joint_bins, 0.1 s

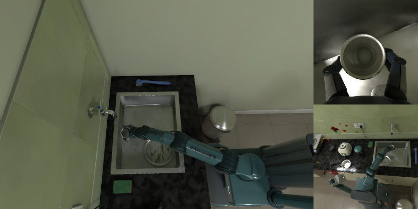R joints 8 16 83 42 9 17 78, 735 -251 69, 58 -21 -79, -35 -94 0, 60, tips 0 -43 122, 10 31 123, -10 32 123. Torso joints 603. Camera 549 63 1256, -2 -40 -92, -100 2 1

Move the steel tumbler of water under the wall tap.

128 129 126 131 129 127 127 164 128 126 128 128 132 128 128 132 128 128
